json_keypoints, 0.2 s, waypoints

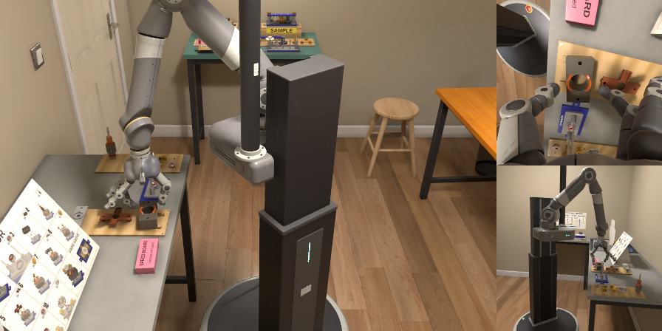R 230 368 911, 0 1 -100, 45 89 1, 71, tips 0 -48 176, 30 122 159, 0 46 178, -30 123 159. Base. Camera -1010 834 1863, 69 -49 -54, -58 -82 -1
{"arm": {"points": [230.2, 366.6, 1030.7, 210.0, 327.5, 910.2, 251.0, 408.5, 911.2], "thumb": [0.0, -48.2, 175.5], "index": [30.3, 122.4, 159.1], "middle": [0.0, 45.9, 177.8], "ring": [-30.3, 123.0, 158.6]}, "base": [0.0, 0.0, 0.000]}

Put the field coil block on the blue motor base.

{"arm": {"points": [230.2, 367.2, 1028.7, 210.4, 328.1, 908.4, 250.6, 407.9, 909.0], "thumb": [0.0, -45.9, 175.5], "index": [30.3, 125.7, 155.9], "middle": [0.0, 43.6, 177.8], "ring": [-30.3, 125.0, 156.6]}}
